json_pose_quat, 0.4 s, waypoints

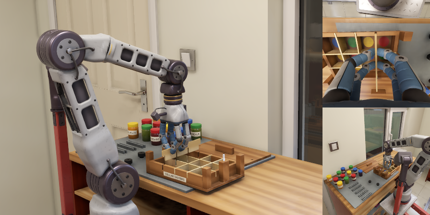R 553 -8 96, 0 0 -100, -13 99 0, 0, tips 19 -7 146, 18 7 146, -18 6 146, -18 -7 146. Base. Camera -418 -1314 601, 56 80 -22, 81 -58 -5
{"arm": {"position": [0.553, -0.008, 0.096], "rotation": [0.001, -0.067, 0.998, 0.000], "gripper": 0.000, "thumb": [0.019, -0.007, 0.146], "index": [0.018, 0.007, 0.146], "middle": [-0.018, 0.006, 0.146], "ring": [-0.018, -0.007, 0.146]}, "base": [0.000, 0.000, 0.000]}

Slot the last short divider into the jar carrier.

{"arm": {"position": [0.551, -0.009, 0.087], "rotation": [-0.012, -0.072, 0.997, -0.002], "thumb": [0.019, 0.020, 0.129], "index": [0.018, -0.032, 0.118], "middle": [-0.018, -0.033, 0.117], "ring": [-0.018, 0.031, 0.118]}}
